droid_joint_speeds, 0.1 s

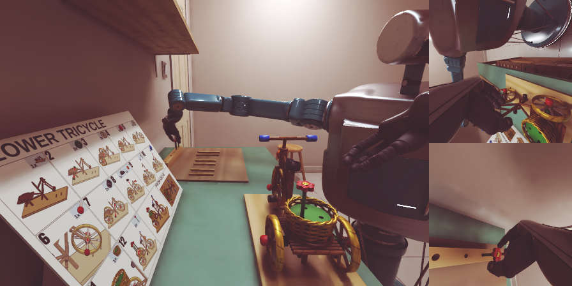R joints 137 82 -115 59 50 -95 56, 383 -775 895, -34 0 -94, 0 -100 0, 20, tips 15 22 125, 15 72 125, 7 43 74. L joints 120 29 -82 104 121 -58 -98, 501 -38 989, 53 -53 -66, 83 49 27, 30, tips 15 -25 124, 21 -69 125, 4 -69 125. Torso joints 137. Base. Camera 923 10 1121, -69 -67 -25, -69 72 -1

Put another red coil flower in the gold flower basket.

[0.00, 0.00, 0.00, 0.00, 0.00, 0.00, 0.00, 0.85, 0.000, 0.014, 0.000, 0.000, -0.021, 0.000, 0.000, 0.000, 0.000, 0.00, 0.00, 0.00, 0.00, 0.00, 0.00, 0.00, 0.69, 0.000, 0.000, 0.000, 0.000, 0.000, 0.000, 0.000, 0.000, 0.000, 0.000, 0.000, 0.000, 0.00]
